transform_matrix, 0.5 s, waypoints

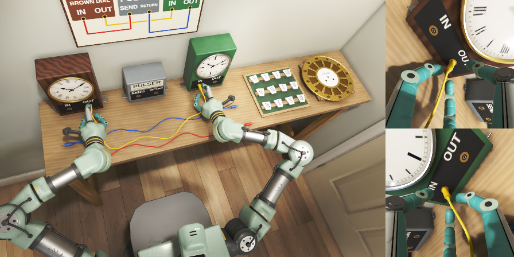R 627 -266 50, 94 0 -35, -35 0 -94, 38, tips 0 -39 147, 18 10 147, -18 11 147. L 628 199 56, 93 0 -36, 36 0 93, 38, tips 0 40 147, 18 -11 147, -18 -10 146. Base. Camera 87 99 995, 37 -26 -89, -30 -94 14
right matrix: -0.003 -0.350 0.937 0.627 -1.000 0.002 -0.002 -0.266 -0.002 -0.937 -0.350 0.050; gripper: 0.038; thumb: 0.000 -0.039 0.147; index: 0.018 0.010 0.147; middle: -0.018 0.011 0.147
left matrix: 0.001 0.360 0.933 0.628 1.000 -0.002 0.000 0.199 0.002 0.933 -0.360 0.056; gripper: 0.038; thumb: 0.000 0.040 0.147; index: 0.018 -0.011 0.147; middle: -0.018 -0.010 0.146
base: 0.000 0.000 0.000

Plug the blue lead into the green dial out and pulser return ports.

right matrix: -0.466 -0.601 0.649 0.569 -0.885 0.322 -0.338 -0.301 -0.006 -0.731 -0.682 0.087; thumb: 0.000 -0.040 0.147
left matrix: -0.438 0.598 0.671 0.571 0.899 0.292 0.326 0.225 -0.001 0.746 -0.666 0.089; thumb: 0.000 0.039 0.147; index: 0.018 -0.011 0.146
